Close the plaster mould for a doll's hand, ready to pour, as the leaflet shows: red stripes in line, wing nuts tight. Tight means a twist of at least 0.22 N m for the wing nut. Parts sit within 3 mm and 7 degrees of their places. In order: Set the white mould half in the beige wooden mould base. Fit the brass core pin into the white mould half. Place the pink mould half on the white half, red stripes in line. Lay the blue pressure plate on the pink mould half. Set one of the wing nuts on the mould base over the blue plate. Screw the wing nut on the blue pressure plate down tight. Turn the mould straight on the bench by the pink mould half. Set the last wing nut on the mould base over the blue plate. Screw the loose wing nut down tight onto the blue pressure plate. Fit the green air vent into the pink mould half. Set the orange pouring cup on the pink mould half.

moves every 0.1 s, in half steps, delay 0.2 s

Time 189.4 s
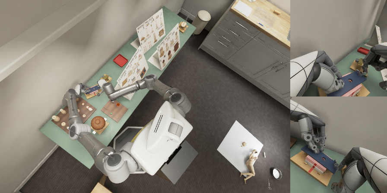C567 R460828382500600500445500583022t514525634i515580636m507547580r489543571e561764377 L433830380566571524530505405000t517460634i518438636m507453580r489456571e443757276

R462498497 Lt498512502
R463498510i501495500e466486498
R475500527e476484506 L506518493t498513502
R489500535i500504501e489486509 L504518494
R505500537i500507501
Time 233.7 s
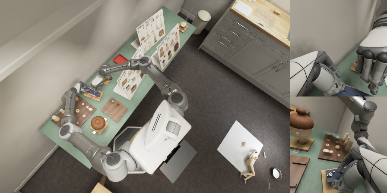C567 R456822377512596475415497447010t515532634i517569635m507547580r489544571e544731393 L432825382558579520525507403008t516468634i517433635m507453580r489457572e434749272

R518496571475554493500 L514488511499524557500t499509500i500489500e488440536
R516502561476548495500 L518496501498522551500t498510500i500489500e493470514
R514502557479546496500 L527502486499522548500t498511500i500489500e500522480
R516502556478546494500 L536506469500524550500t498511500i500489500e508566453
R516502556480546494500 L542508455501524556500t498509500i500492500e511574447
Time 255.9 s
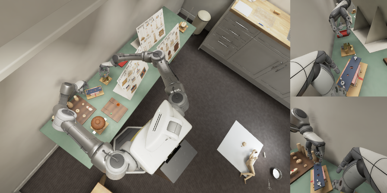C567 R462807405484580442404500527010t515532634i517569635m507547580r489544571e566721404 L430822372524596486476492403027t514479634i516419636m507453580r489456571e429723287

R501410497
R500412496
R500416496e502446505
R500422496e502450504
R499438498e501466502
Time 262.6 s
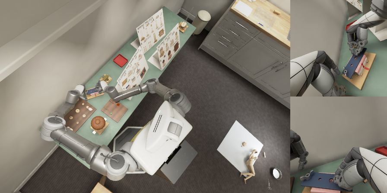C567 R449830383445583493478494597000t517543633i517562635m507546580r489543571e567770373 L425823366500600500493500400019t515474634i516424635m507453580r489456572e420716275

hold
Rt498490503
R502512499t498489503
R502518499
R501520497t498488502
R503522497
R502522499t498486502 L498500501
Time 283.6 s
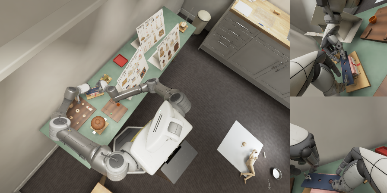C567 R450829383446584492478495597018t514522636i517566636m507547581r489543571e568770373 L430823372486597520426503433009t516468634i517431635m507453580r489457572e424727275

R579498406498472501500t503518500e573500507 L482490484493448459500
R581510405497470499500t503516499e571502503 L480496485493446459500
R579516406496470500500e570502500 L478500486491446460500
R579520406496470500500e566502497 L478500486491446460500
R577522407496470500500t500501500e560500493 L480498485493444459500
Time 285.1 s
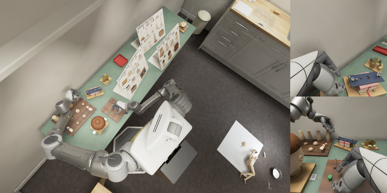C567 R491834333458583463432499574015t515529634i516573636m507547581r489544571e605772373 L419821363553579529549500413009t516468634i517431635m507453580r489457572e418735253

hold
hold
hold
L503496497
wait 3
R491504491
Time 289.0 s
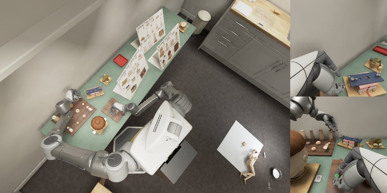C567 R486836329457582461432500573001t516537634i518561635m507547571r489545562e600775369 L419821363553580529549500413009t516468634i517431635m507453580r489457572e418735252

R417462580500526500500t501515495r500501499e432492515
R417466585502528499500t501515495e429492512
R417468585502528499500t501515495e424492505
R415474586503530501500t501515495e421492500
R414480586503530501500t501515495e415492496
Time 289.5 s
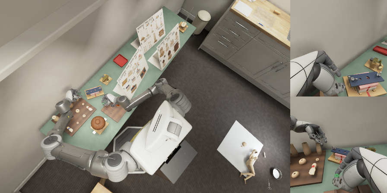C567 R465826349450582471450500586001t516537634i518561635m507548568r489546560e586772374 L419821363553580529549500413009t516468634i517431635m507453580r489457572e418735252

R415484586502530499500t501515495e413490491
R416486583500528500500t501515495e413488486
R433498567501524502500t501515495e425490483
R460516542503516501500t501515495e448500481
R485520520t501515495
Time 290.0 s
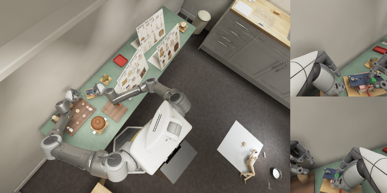C567 R443821371445582484472500596001t516537634i518561635m507548568r489546560e566770373 L419821363553580529549500413009t516468634i517431635m507453580r489457572e418735252

Rt501515495
R503502501t501515495
Rt501515495
Rt501515495
Rt501515495
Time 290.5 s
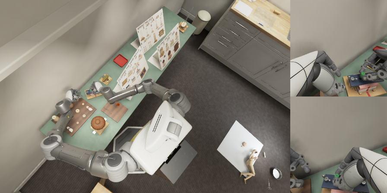C567 R439825376444582487477499597001t516537634i518561635m507548568r489546560e559770370 L419821362553580529549500413009t516468634i517431635m507453580r489457572e418735252

Rt501515495
R501500502498502496500t501515495
R499502503498500495500t501515495
R497504503498500495500t501515495
R501508502t501515495
R502506499t501515495
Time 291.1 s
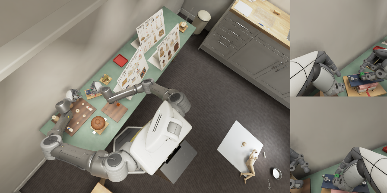C567 R438826376446583487477501597001t516537634i518561635m507548568r489546560e558769370 L419821362553580529549500413009t516468634i517431635m507453580r489457572e418735252

Rt501515495
R502498499t501515495
Rt500515495
Rt500515495
Rt500516495
Rt500516495
R503500501t500516495
R503502501t500516495
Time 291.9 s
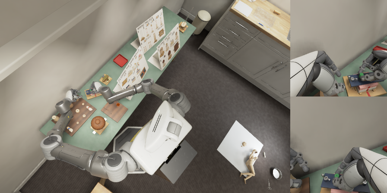C567 R438827376447584487478501597001t516537634i518561635m507548568r489546560e557769370 L419821362553580529549500413009t516468634i517431635m507453580r489457572e418735252

R503504501t500516495
Rt500516495
R504502498t500515495
Rt500515495
Rt500515495
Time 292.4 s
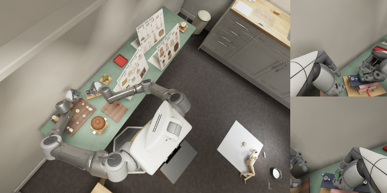C567 R438827376447583487478501597001t516537634i518561635m507548568r489546560e557770370 L419821362553580529549500413009t516468634i517431635m507453580r489457572e418735252

R503502501t500516495
Rt500516495
Rt500515495
R502500499t500515495
R502494499t500515495
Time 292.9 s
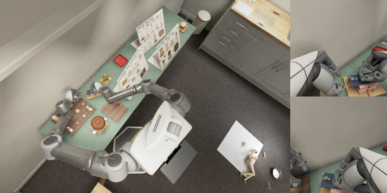C567 R438828376446583487478501597001t516537634i518561635m507548568r489546560e557770370 L419821362553580529549500413009t516468634i517431635m507453580r489457572e418735252

R503492501t500515495
Rt500516495
Rt500516495
R503500501t500515495
R503504501t500515495
R502506499t500515495
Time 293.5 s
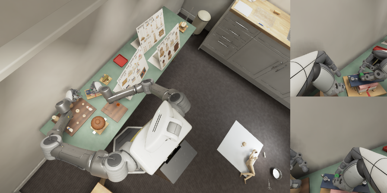C567 R438827377447584487478501597001t516537634i518561635m507548568r489546560e558769370 L419821363553580529549500413009t516468634i517431635m507453580r489457572e418735252

R502504499t500516495
Rt500516495
Rt500515495
Rt500515495
Rt500516495
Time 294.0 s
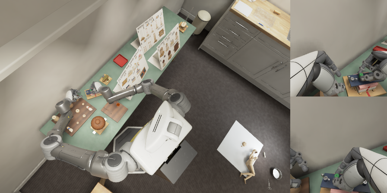C567 R438828376447583486477501597001t516537634i518561635m507548568r489546560e557770369 L419821362553580529549500413009t516468634i517431635m507453580r489457572e418735252

R503500501t500516495
R503494501t500516495
R503492501t500516495
R501494502t500516495
Rt500516495
R501500502t500516495i502486495
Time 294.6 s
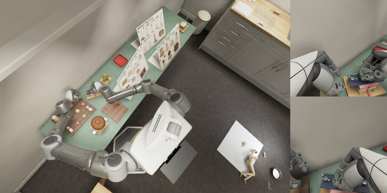C567 R438827377447584487478501597001t516537634i518561635m507548568r489546560e558770370 L419821363553580529549500413009t516468634i517431635m507453580r489457572e418735252

R503504501t500516495
R503504501t500516495
R503504501t500516495
Rt500515495
Rt500515495
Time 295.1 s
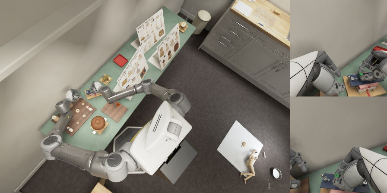C567 R438827377447583486477501597001t516537634i517561636m507548568r489546560e557770369 L419821362553580529549500413009t516468634i517431635m507453580r489457572e418735252

Rt500515495
Rt500515495
R503500501t500515495
R503494501t500515495
R501492502t500515495e492490508
Rt500516495e492490506
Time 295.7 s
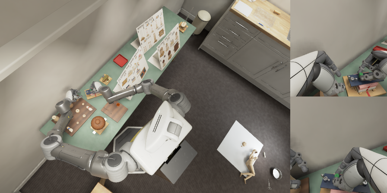C567 R438827377447583486477501597001t516537634i517562636m507548568r489546560e557770369 L419821362553580529549500413009t516468634i517431635m507453580r489457572e418735252

R500496500t500515495
R500500500t500515495i503485494
R500504500t500515495
R501504502t500515495
R503504501t499515495
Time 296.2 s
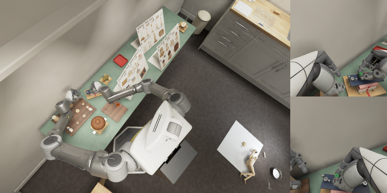C567 R438827377447584486478501597001t516537634i517562636m507548568r489546560e557769370 L419821362553580529549500413009t516468634i517431635m507453580r489457572e418735252

Rt500515495
Rt500516495
Rt500516495
Rt500515495
R501498502t500515495
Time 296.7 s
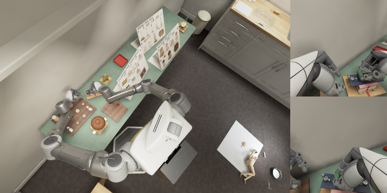C567 R438828377447583486477501597001t516537634i518561635m507548568r489546560e557769370 L419821362553580529549500413009t516468634i517431635m507453580r489457572e418735252

R501494502t500516495
R501492502t500516495
R502492504t500516495
R502496504t500516495
R501500502t500516495
R501504502t500516495
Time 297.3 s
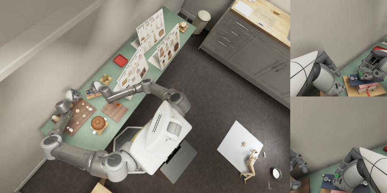C567 R437827377447584486478502597001t516537634i518561635m507548568r489546560e557769370 L419821363553580529549500413009t516468634i517431635m507453580r489457572e418735252

R501506502t500516495
R503504501t500516495
Rt500516495
Rt500516495
Rt500516495
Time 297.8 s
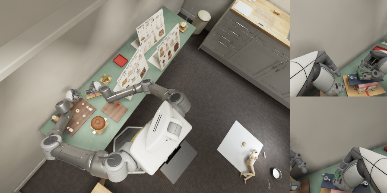C567 R437828377447583486478501597001t516537634i518561635m507548568r489546560e556769370 L419821362553580529549500413009t516468634i517431635m507453580r489457572e418735252

Rt500516495i502486495
R503498501t500516495
R503494501t500516495
R501492502t500515495
R500492500t500515495
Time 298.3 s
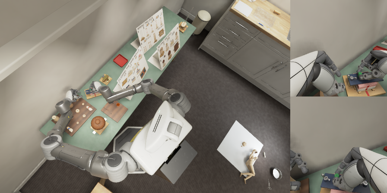C567 R437827377447584486478502597001t516537634i518562636m507548568r489546560e556769370 L419821362553580529549500413009t516468634i517431635m507453580r489457572e418735252

R499496498t500515495
R502502499t500515495
R502504499t500515495
R503506501t500515495
Rt500515495
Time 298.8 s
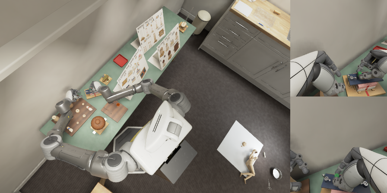C567 R437827377447584486478501597001t516538634i518562636m507548568r489546560e556769370 L419821362553580529549500413009t516468634i517431635m507453580r489457572e418735252

Rt500515495
Rt500515495
Rt500515495
Rt500515495
R502498499t500515495
R502494499t500515495
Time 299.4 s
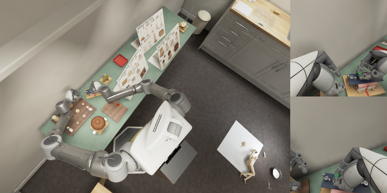C567 R437828377447583486478501597001t516538634i518562636m507548568r489546560e556769369 L419821362553580529549500413009t516468634i517431635m507453580r489457572e418735252

R501492502t500515495
R502492504t500515495
R502496504t500515495
R501500502t500515495
R500504500t500515495
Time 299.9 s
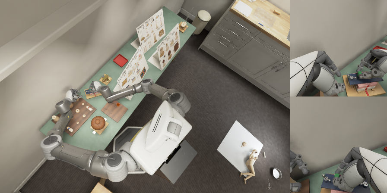C567 R437827378447584486478502597001t516538634i518562636m507548568r489546560e556769370 L419821363553580529549500413009t516468634i517431635m507453580r489457572e418735252

R503506501t500515495
Rt500515495
R503502501t500515495
Rt500515495
Rt500515495
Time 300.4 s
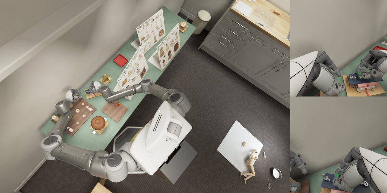C567 R437828378447583486478501597001t516538634i518562636m507548568r489546560e556769369 L419821362553580529549500413009t516468634i517431635m507453580r489457572e418735252

Rt500515495
R503498501t500515495
R503490501t501515495i502485494
R503486501t501515495
R502482499t501515495e494490511
R502486499t500515495
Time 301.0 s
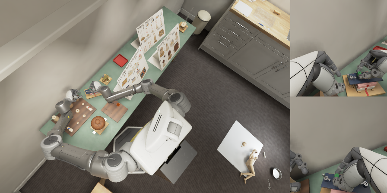C567 R437827378447584486478502597001t516538634i518562636m507548568r489546560e556769369 L419821362553580529549500413009t516468634i517431635m507453580r489457572e418735252

R502492499t500515495
Rt500515495
Rt500515495
Rt501515495
R504498498503500501500t501515495
R505498496504500505500t501515495
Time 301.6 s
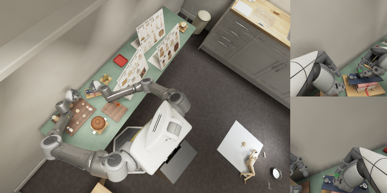C567 R437825378447584487478501597001t516538634i519562636m507548568r489546560e556768371 L419821363553580529549500413009t516468634i517431635m507453580r489457572e418735252

R507500495509500511500t501515495
R508500494514498516500t501515495
R508500492515498515500t501515495
R507500495512500512500t501515495
R505498496506500508500t501515495
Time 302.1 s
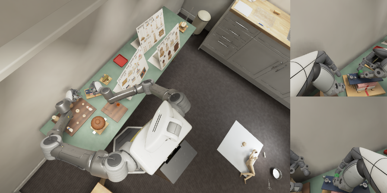C567 R437825377441580492477492597001t516538634i519562636m507548568r489546560e559770369 L419821362553580529549500413009t516468634i517431635m507453580r489457572e418735252

Rt501515495
R502498499501500502500t501515495
Rt501515495
Rt501515495
R503500501501500497500t501515495
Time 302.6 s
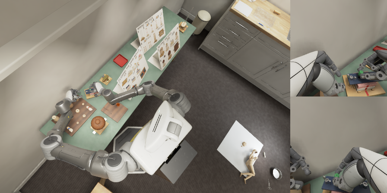C567 R438825377437577496478487597001t516538634i519562636m507548568r489546560e560772367 L419821362553580529549500413009t516468634i517431635m507453580r489457572e418735252

R501500502500500491500t501515495
R499504503499500487500t501515495
R501508502500500489500t501515495
R503508501499500494500t501515495
Rt501515495i501485495
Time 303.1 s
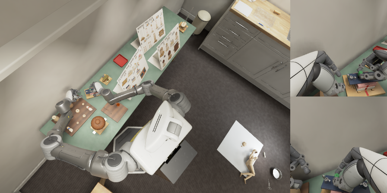C567 R437826377442581496477489597001t516538634i519562636m507548568r489546560e559772368 L419821362553580529549500413009t516468634i517431635m507453580r489457572e418735252

Rt502515495
hold
hold
R502500499t502515495
R504494500t502515495
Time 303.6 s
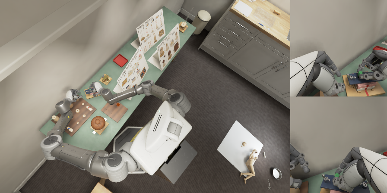C567 R437826377443582495477489597001t516538634i517562636m507548568r489546560e558771368 L419821362553580529549500413009t516468634i517431635m507453580r489457572e418735252

R506494499t502515495
R507496501t502515495i503484494
R506500499t501515495e496494506
R504502500t501515495e495494504
R502502499t501515495
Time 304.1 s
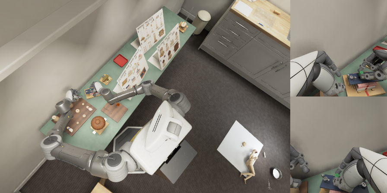C567 R438826377443582496477489597001t516538634i517562636m507548568r489546560e558771368 L419821363553580529549500413009t516468634i517431635m507453580r489457572e418735252

R502504499t501515495
Rt501515495
Rt501515495
Rt501515495
Rt501515495
Rt501515495
R502498499t501515495
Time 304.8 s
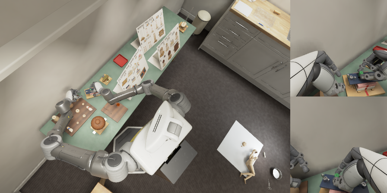C567 R438826377443582495477489597001t516538634i518562636m507548568r489546560e558771368 L419821362553580529549500413009t516468634i517431635m507453580r489457572e418735252

R502494499t501515495
R503494497t501515495
R501494493t501515495
R502498495t501515495
R501502497t501515495
R502504499t501515495
